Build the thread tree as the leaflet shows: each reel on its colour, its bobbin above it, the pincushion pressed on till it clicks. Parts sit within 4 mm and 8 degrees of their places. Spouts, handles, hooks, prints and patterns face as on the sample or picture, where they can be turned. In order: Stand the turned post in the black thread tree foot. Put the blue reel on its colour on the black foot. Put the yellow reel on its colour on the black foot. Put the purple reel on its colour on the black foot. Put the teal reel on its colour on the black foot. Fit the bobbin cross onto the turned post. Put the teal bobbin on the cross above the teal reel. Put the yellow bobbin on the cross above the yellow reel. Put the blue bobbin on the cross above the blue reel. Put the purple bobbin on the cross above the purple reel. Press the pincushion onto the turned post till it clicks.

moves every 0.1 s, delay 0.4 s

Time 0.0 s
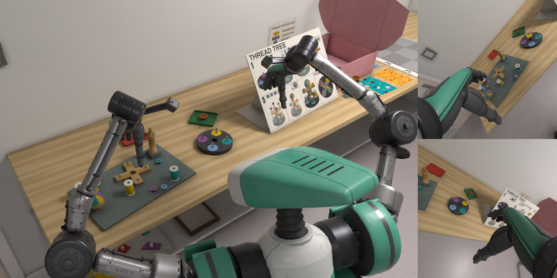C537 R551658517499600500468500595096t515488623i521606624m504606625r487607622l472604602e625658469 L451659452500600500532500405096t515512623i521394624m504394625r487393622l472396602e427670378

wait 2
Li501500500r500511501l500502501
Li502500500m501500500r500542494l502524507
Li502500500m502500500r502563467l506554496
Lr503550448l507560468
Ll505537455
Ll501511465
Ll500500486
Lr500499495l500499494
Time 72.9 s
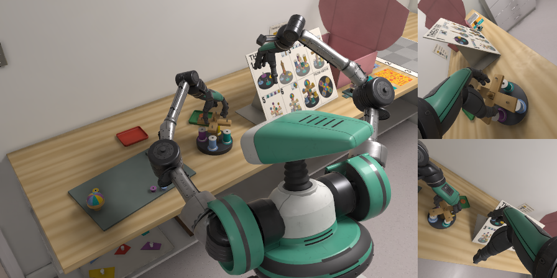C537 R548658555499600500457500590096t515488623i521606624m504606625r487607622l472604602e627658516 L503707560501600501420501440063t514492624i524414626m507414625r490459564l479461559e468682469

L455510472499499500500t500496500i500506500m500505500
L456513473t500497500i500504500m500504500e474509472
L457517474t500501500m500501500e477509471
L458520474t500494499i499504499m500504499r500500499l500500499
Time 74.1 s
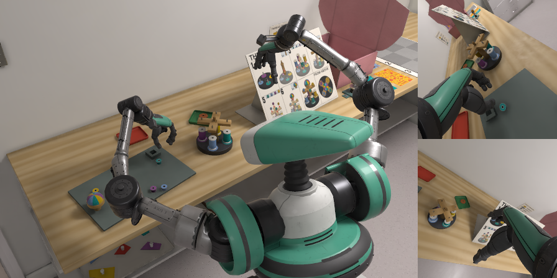C537 R548658554499600500457500590096t515488623i521606624m504606625r487607622l472604602e627658516 L456718530500600501422500437027t515474624i524433625m506432625r490460566l479461560e441691438

hold
hold
hold
L501500500
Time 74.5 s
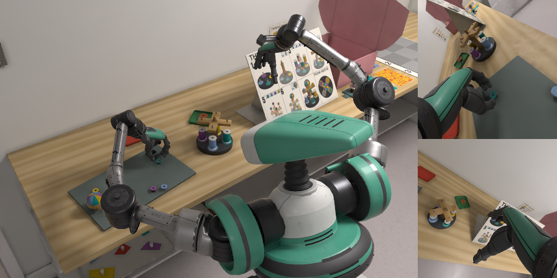C537 R548658554499600500457500590096t515488623i521606624m504606625r487607622l472604602e628657515 L451728527500600501422500437030t515476624i524431625m506431625r490460566l479461560e439695433

L501502500499500500500
L500505500
L500506500
L500505500
L500504500
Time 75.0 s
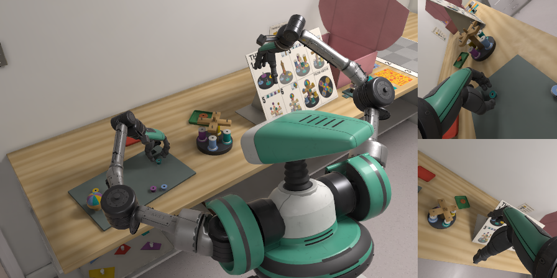C537 R548658555499600500457500590096t515488623i521606624m504606625r487607622l472604602e628657516 L451729528500600501422500437030t515476624i524431625m506431625r490460566l479461560e440695433

L500504500
L500505500
L500504500
hold
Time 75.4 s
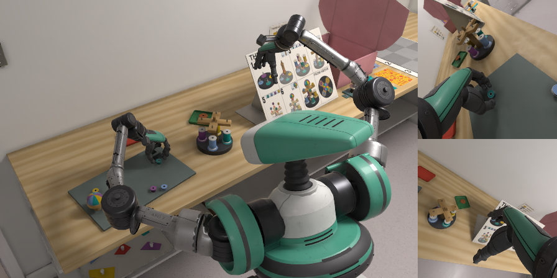C537 R548658555499600500457500590096t515488623i521606624m504606625r487607622l472604602e628657516 L451731528500600500422499437030t515476624i524431625m506431625r490460566l479461560e440696434

hold
hold
Lt500496500i500504500m500504500
hold
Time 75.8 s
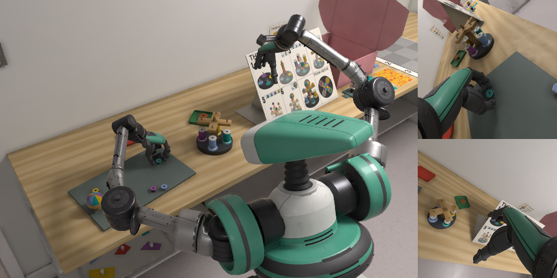C537 R548658555499600500457500590096t515488623i521606624m504606625r487607622l472604602e628657516 L451733528500600500422499437030t515476624i524431625m506431625r490460566l479461560e440696434

Lt500496500i500504500m500504500
Lt500496500i500504500m500504500
Li500504500m500504500
Lt500497500i500504500m500504500
Lt500501500i500499500m500499500
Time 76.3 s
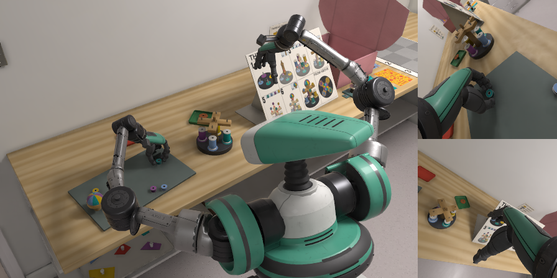C537 R548658555499600500457500590096t515488623i521606624m504606625r487607622l472604602e628657516 L451733528500600500422499437023t515473624i524434625m506435625r490460566l479461560e440696434

Lt501488497i499505498m500504498r500500498l500500499
Lt502477491i498511496m499510495r500500497l500500497
Lt503472489i498514495m499513494r500500497
L501496500t503476490m499511495r500500497l501500497
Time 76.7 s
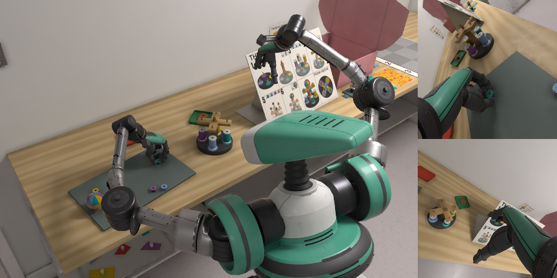C537 R548658555499600500457500590096t515488623i521606624m504606625r487607622l472604602e628657516 L451733528500600500422499437017t515470624i524438625m506439625r490460566l479461560e440696434

L501489500i498515495m500511495r500500497l501499497
L503479501500499500500t502478491r500500497
L507469502t502480492i498514495m500510496r500500497l500500498
L514462506500499500500t502481493i498513496m500509496r500500497l500500498
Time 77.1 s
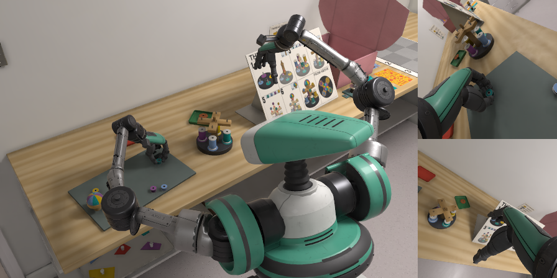C537 R548658555499600500457500590096t515488623i521606624m504606625r487607622l472604602e628657516 L451733528500600500422499437012t515466623i524438625m505440624r490460563l479461557e440696434

L521460510500499500500t502483494i498511496m500508497l500500498e507482513
L529462513500498500500t501484495r500499498l500499498e508481514
L535466515t501486495i497510496m500507497e511483519
L538472517500499500500t501486495i498509497m500506497l500499499e513486521
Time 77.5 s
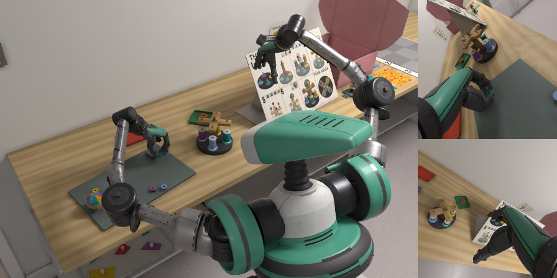C537 R548658555499600500457500590096t515488623i521606624m504606625r487607622l472604602e628657516 L453723529500600500423500436012t515466623i525438625m506440624r490460560l479460554e440694435

L541474519501499499500t501486496i498508498m500505498r499499499l500499499e514487520
L543481519500498499500e516489523
L544484520500498500500t502484495i498509497m499506498r500499499e518488523
L545486520r500498499e520488522
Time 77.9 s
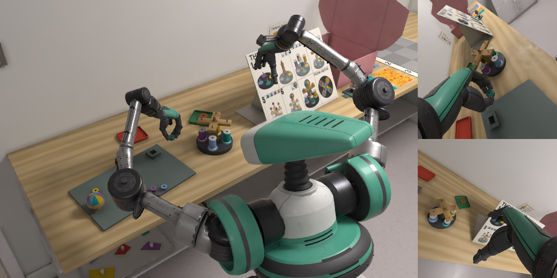C537 R548658555499600500457500590096t515488623i521606624m504606625r487607622l472604602e627658516 L466708535500600499424500435013t515467624i524439625m506440624r491459557l479460552e444687442

L546491520501499500500t502486495e521491522
L546493521501498500500m500505498e523493523
L546498521t501487496i499508498e524495521
L543502519500498500500e524495520
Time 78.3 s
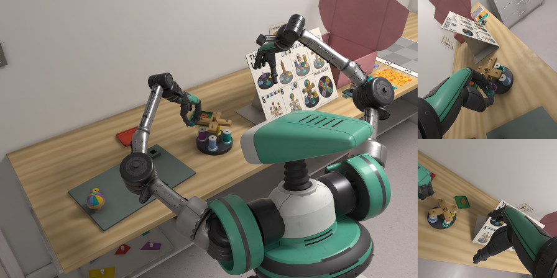C537 R548658555499600500457500590096t515488623i521606624m504606625r487607622l472604602e627657516 L484700544500600500426500433013t515467624i523438625m506440624r490458556l478459551e451681451

L537506516t501486495i499509497e521497516
L528509512
L517511507t501487496i498508497
L507509504501499499500
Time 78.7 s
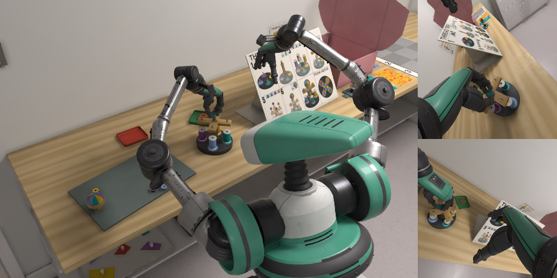C537 R548658555499600500457500590096t515488623i521606624m504606625r487607622l472604602e627658516 L504698553500600500427500431013t515467624i524438625m506440625r490457556l478459551e461677462

L502504501
Lt502485495i499509497m500506497
hold
hold
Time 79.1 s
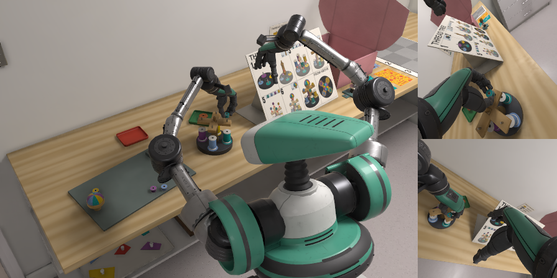C537 R548658555499600500457500590096t515488623i521606624m504606625r487607622l472604602e628657516 L515702557500600500428500430013t515467624i523439625m506440625r490457556l478459551e468677467

L500501500t502484495
L500502500500500499500
L500503499
L500503499500500499500
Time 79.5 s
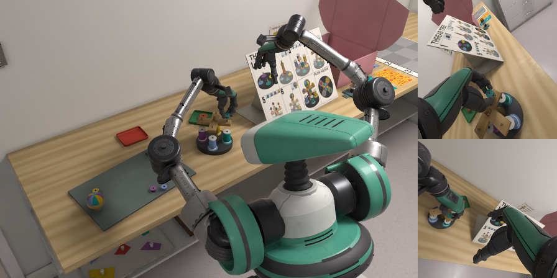C537 R548658554499600500457500590096t515488623i521606624m504606625r487607622l472604602e628657516 L515702557501600500429501430013t515468624i524439625m506441624r490457556l478459551e468678467

L500504499
L501505500
L501505500
L500504500
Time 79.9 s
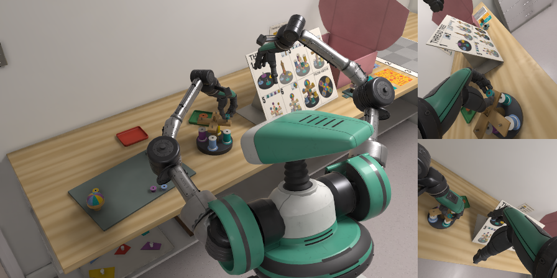C537 R548658555499600500457500590096t515488623i521606624m504606625r487607622l472604602e628658516 L515703557502600500429501430013t515467624i524439625m506441624r490457556l478459551e467679467

L500504499
L500504499
L500503500
hold
